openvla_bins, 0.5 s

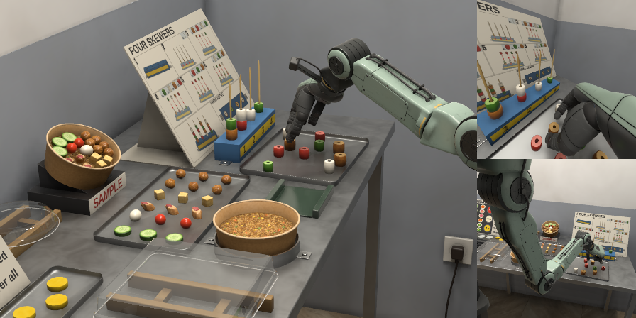R 120 -63 1791, -40 84 37, 4 -38 92, 18, tips 20 30 148, 21 83 150, 8 52 89, -13 49 80. Base. Camera 672, -2 -93 -38

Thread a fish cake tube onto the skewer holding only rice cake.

129 141 138 128 128 128 39 128 128 128 128 128 128 128 128 128 128 128 128 128 128 128
